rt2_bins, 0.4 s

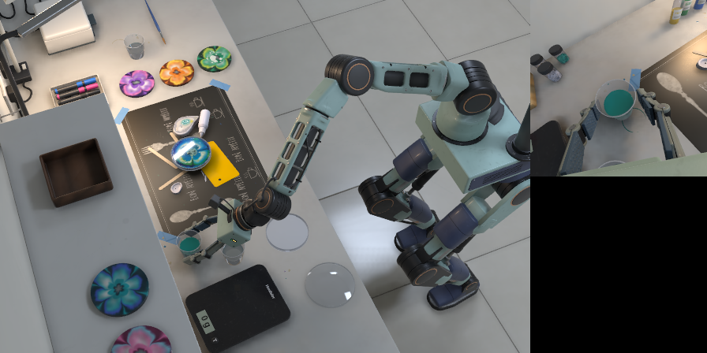R 816 39 39, 69 -28 -67, -37 -93 0, 71. Camera 975 1023 1732, -20 -54 -82, -93 37 -2

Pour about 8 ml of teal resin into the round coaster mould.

0 129 128 128 128 128 128 157
